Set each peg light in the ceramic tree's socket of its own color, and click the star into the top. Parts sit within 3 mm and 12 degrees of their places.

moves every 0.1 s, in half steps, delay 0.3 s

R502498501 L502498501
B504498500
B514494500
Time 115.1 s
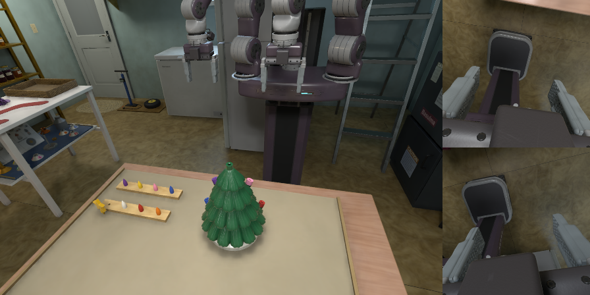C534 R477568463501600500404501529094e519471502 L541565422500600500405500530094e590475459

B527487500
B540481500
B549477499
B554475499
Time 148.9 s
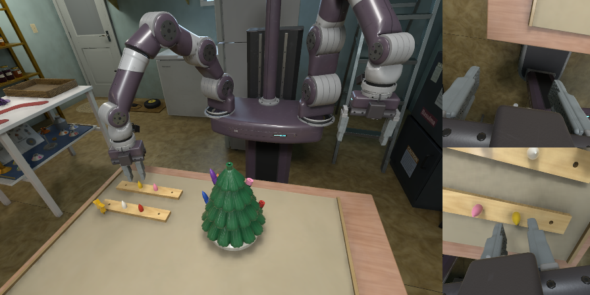C534 R421624394501600500401501485030e455517431 L590590383500600500405500530094e581495440

R502534501
R502526501
R501516503
R501506503
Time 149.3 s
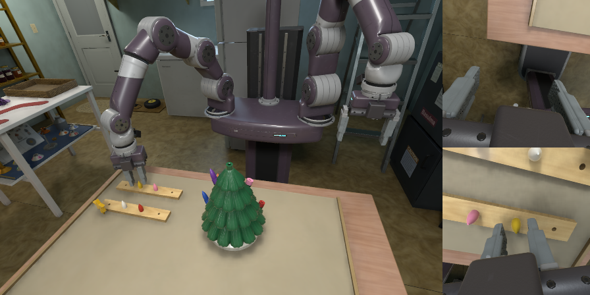C534 R421630394501600500401501485030e453520429 L590590383500600500405500530094e581495440

hold
hold
R502498501500500500470
hold
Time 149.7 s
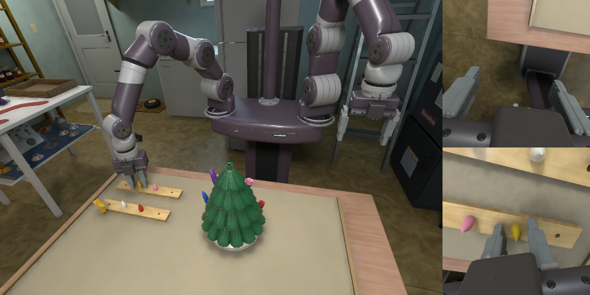C534 R421633394501600500401501485030e452522428 L590590383500600500405500530094e581495440

hold
hold
hold
hold
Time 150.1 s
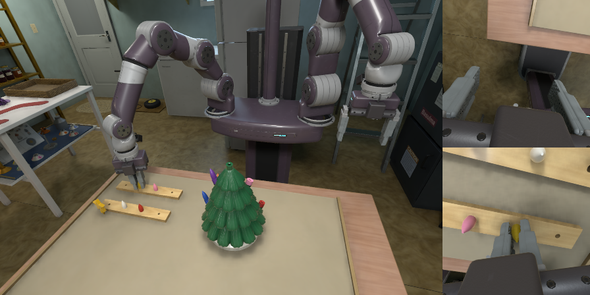C534 R421633394501600500401501485012e452522428 L590590383500600500405500530094e581495440

R501478503
R504456502
R522442500497502501500
R542440498493504501500
R571444497491506501500
R593452496489508500500
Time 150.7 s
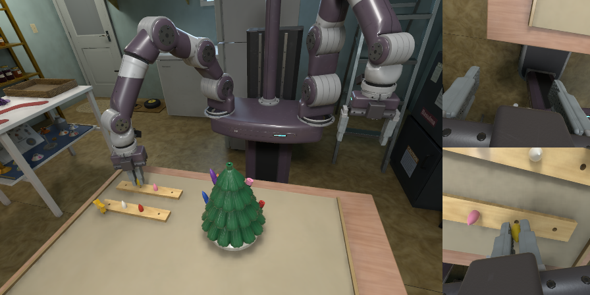C534 R422627394500600500401500486012e454520429 L590590383500600500405500530094e581495440

R608462496485510500500
R614472498484510497500
R613480500484510497500
R613486500482510497500
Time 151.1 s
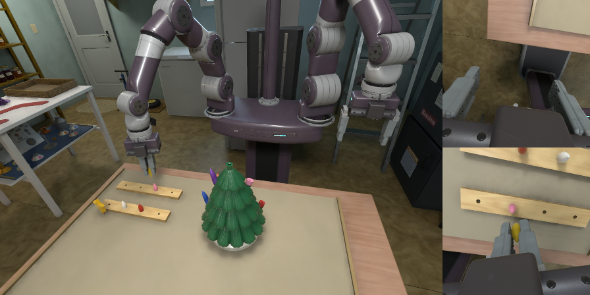C534 R437616392498600492400497491012e465510435 L590590383500600500405500530094e581495440

R614490498482510497500e551478534
R615490495482512497500e547480527 Le501498498
R616490488482510497500
R614490481482510497500
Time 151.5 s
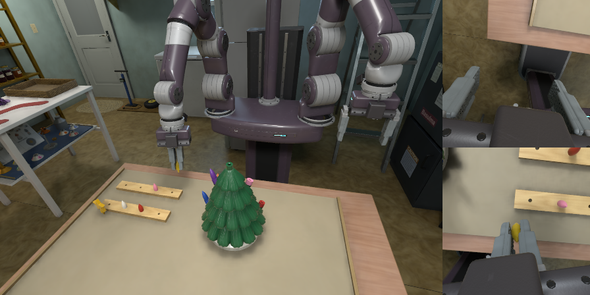C534 R460612391496598480400496499012e479503444 L590590383500600500405500530094e581495440

R614490472483510495500
R611492464484508496500
R596498463487506495500
R578508464489504495500
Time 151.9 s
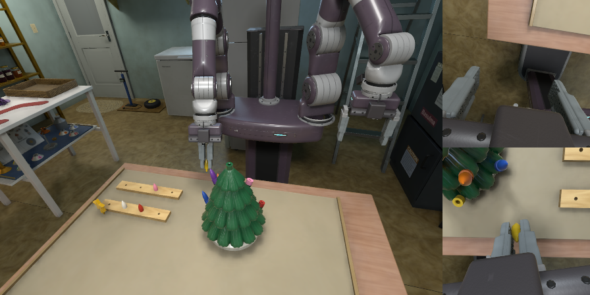C534 R484610388494595468400497508012e489500448 L590590383500600500405500530094e581494440

R547518472
R519522482496502498500
R504516491
hold
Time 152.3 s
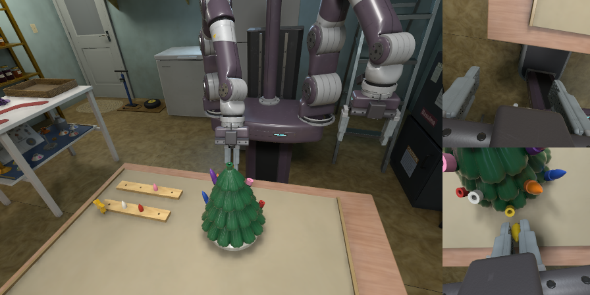C534 R502612379494592461401499512012e496505446 L590590383500600500405500530094e581494440

hold
hold
hold
hold
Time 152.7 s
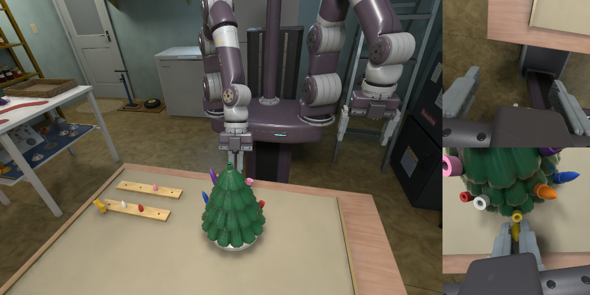C534 R503614378495592460401500513012e496507445 L590590383499600500405500530094e581494440

R498500499
hold
R497498501
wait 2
R500500500
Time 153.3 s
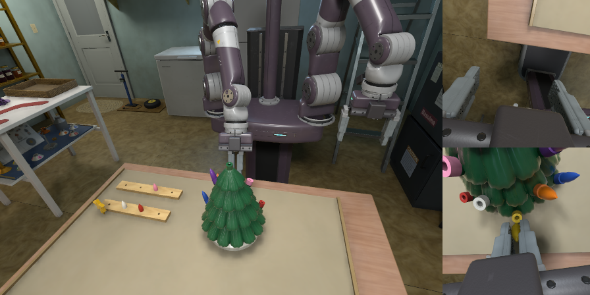C534 R503614378495592460401500513012e496507444 L590590383499600500405500530094e581494440

R498504499
R496506498
R497508497
R497508497
R499508497
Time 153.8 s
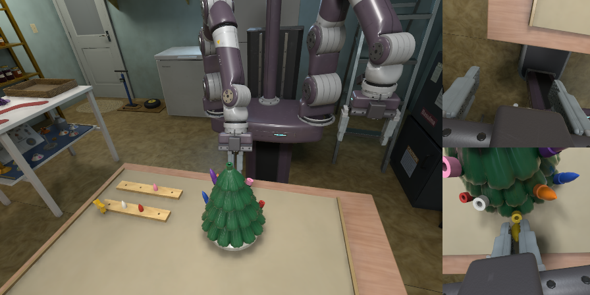C534 R503614378495592460401500513012e496507444 L590590383499600500405500530094e581494440

R499508497
R499508497
R500508496
R499508497
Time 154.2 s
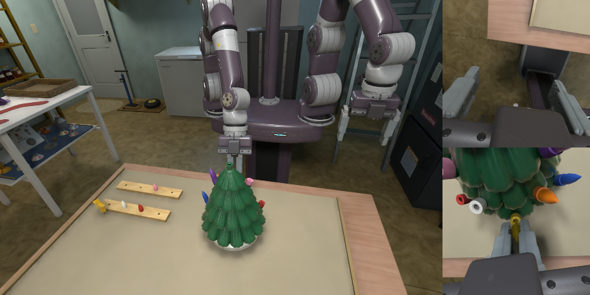C534 R502616377495592460401500513012e497509442 L590590383499600500405500530094e581494440

R499508497
R499508497
R499508497
R498508495
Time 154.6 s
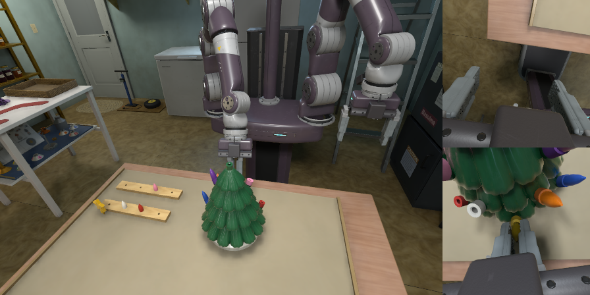C534 R502618376495592460401500513012e497511441 L590590383499600500405500530094e581494440

R500508496
hold
R498502499
hold
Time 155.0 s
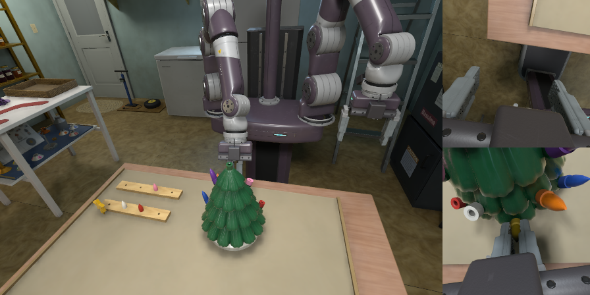C534 R502621375495592461401500513012e497512440 L590590383499600500405500530094e581494440

hold
R500500500
hold
hold
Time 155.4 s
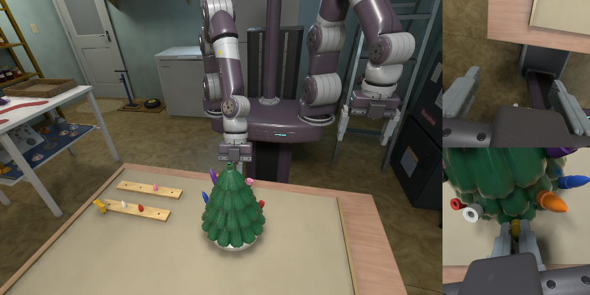C534 R502621375495592460401500513012e497512439 L590590383499600500405500530094e581494440

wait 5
R500498500500500500518
hold
R499500502
hold
R498494504
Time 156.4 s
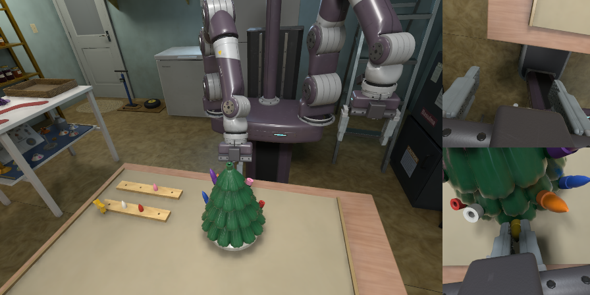C534 R502621375495592460401500513027e497512440 L590590383499600500405500530094e581494440

R500478511
R500462520
R503452529501500498500
R501454539503500499500
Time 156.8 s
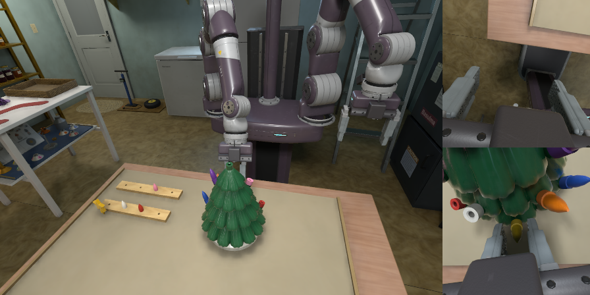C534 R502620375495592460401500513030e497512440 L590590383499600500405500530094e581494440

R491472546505502498500e493464532 Le500502500
R475492548507504499500e490474519
R448508536508506497500e484480497 Le501498498
R422516519510506496500
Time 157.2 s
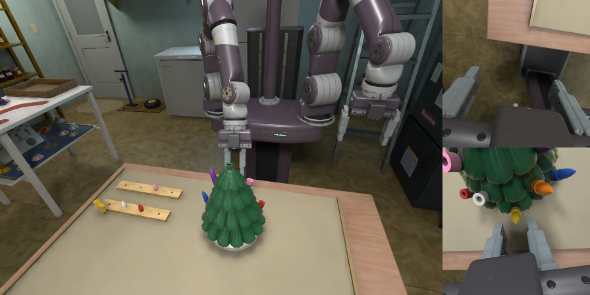C534 R502610382495592461401500513030e495503449 L590590383499600500405499530094e581494440

R402518500512508497500
R394514483514508497500
R391510476514510497500
R390508473514510497500
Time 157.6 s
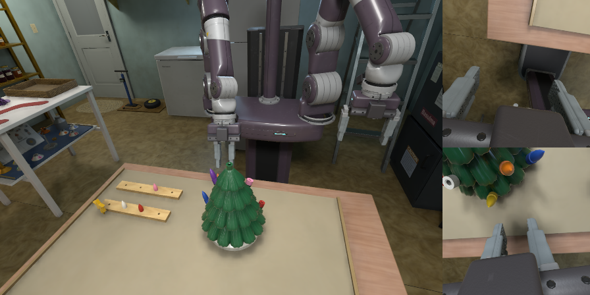C534 R493612388496594466401502517030e492500447 L590590383499600500405499530094e581494440

R389510475514510497500
R390510473514510497500
R392508472516512498500
R392506472516512498500
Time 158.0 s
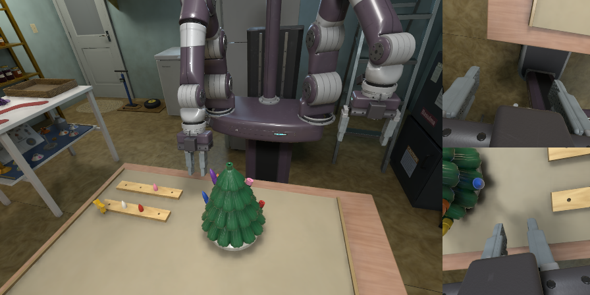C534 R468615383498597477403503524030e480502435 L590590383499600500405499530094e581494440

R392506474515510500500
R391506476515510500500
R393508476513510501500
R396510478511508500500
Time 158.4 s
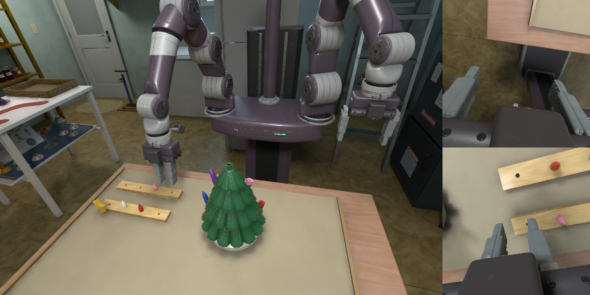C534 R448616379500599487405504531030e470508429 L590590383499600500405499530094e581494440

R407514483508506501500
R425520488506504500500
R453522493504504502500
R479522498
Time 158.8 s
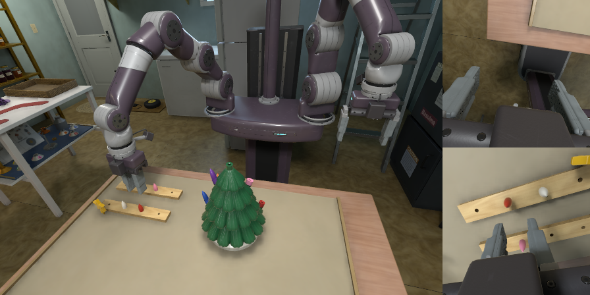C534 R424619373501600497407502538030e455521420 L590590383499600500405500530094e581494440

R496512500
R500504500501500503500
hold
hold
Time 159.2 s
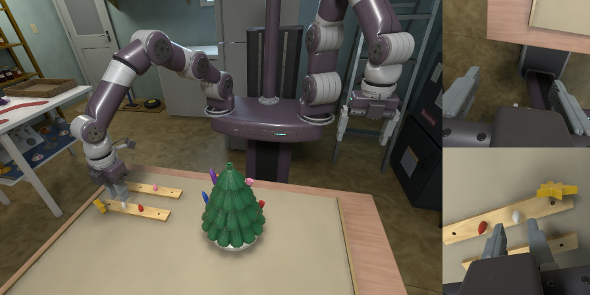C534 R415624372502600500408502540030e450527418 L590590383500600500405500530094e581494440

hold
hold
R503496503
hold
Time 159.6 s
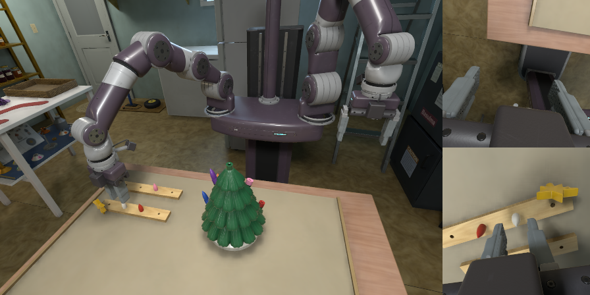C534 R415624372501600500408500540030e450528417 L590590383500600500405500530094e581494440

hold
R502498501
hold
Re503508503 Le499512508
R502506501
R501520503
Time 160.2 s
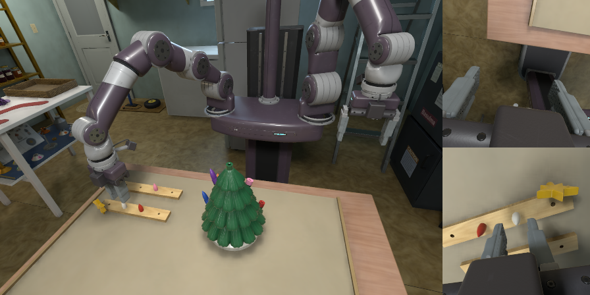C534 R415624372501600500408500540030e451527418 L590590383500600500405500530094e581494440

R500530500
R500536500
R502528501
R501518503
